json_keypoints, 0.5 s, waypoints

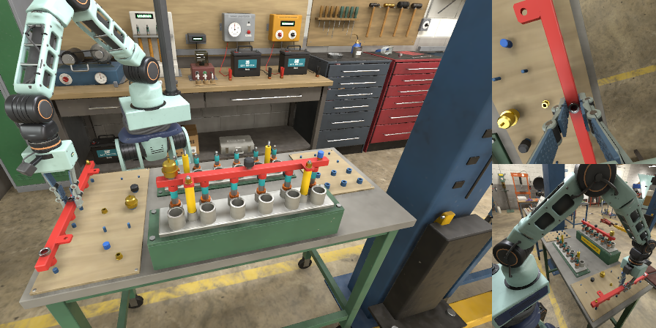R 439 -324 67, -1 0 -100, -26 -97 0, 21. Base. Camera 1176 -174 567, -72 43 -54, 50 87 3
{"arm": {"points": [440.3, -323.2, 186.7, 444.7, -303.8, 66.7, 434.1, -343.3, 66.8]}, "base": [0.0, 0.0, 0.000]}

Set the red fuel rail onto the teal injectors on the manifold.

{"arm": {"points": [439.5, -166.3, 285.0, 446.4, -159.8, 165.0, 431.5, -174.3, 165.1]}, "base": [0.0, 0.2, 0.000]}
